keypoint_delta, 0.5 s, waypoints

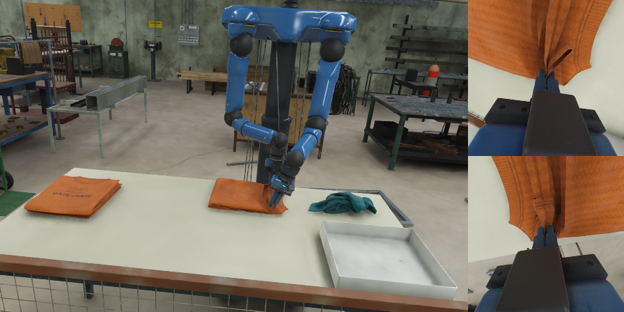R 228 696 1531, -7 100 0, -100 -7 7, 6. L 211 696 1323, -31 95 2, 95 31 -7, 6. Base. Camera 736, 2 35 94, 100 -6 0

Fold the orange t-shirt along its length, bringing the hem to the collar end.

R499500501517500497487499500 L500500501510503497491497499 B500500500
